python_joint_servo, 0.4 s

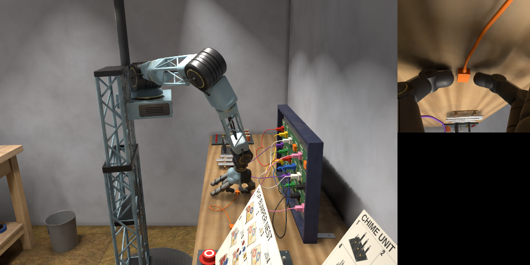R joints 63 80 32 116 -62 17 -157, 472 -131 13, 1 43 -90, -98 17 7, 30, tips 0 -27 158, 30 123 159, 0 25 160, -30 125 156. Torso joints 809. Base. Camera 187 -1568 753, 7 96 -28, 100 -9 -5
arm.servo_j([1.105, 1.389, 0.558, 2.016, -1.077, 0.298, -2.743])
arm.gripper.move(0.030)
arm.move_thumb(0.000, -0.027, 0.158)
arm.move_index(0.030, 0.123, 0.159)
arm.move_middle(0.000, 0.025, 0.160)
arm.move_ring(-0.030, 0.125, 0.156)
torso.move(0.809)
base.move(0.000, 0.000, 0.000)

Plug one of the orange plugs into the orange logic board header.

arm.servo_j([1.108, 1.406, 0.564, 2.009, -1.124, 0.303, -2.701])
arm.move_thumb(0.000, -0.028, 0.158)
arm.move_index(0.030, 0.125, 0.157)
arm.move_middle(0.000, 0.026, 0.160)
arm.move_ring(-0.030, 0.125, 0.157)
